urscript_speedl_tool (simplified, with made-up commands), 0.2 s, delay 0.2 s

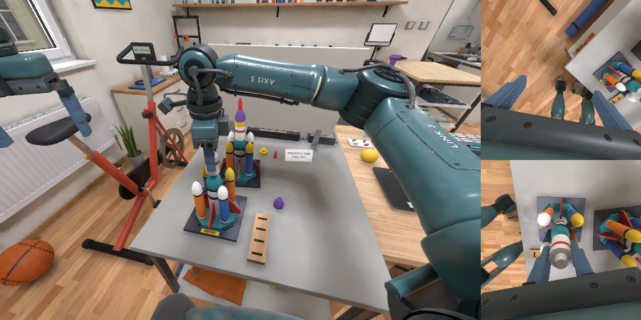R -69 275 348, 0 100 0, -4 0 100, 33. L -345 163 284, 0 100 0, 95 0 30, 110. Base. Camera 486, 0 62 79, 100 0 0

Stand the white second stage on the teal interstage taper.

right: speedl(in_tool([0.002, -0.001, 0.020, 0.00, 0.00, 0.00]), a=5)
right: rq_move(254)
left: speedl(in_tool([0.000, 0.000, 0.000, 0.00, 0.00, 0.00]), a=5)
left: rq_move(0)
set_base([0.000, 0.000, 0.00])
